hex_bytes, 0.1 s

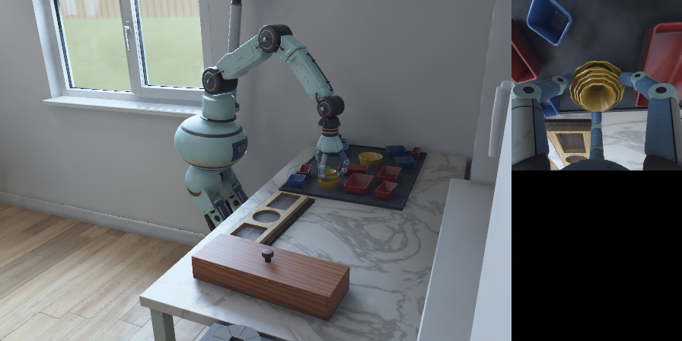R 249 640 1594, -1 100 -2, 50 -1 -86, 74, tips 0 -45 146, 39 22 147, -39 22 147. Base. Camera 700, -1 36 93, 100 4 0

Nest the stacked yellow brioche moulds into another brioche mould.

80580580E80A80A80E7288007E07FC8198107FD7E88107FD800800800
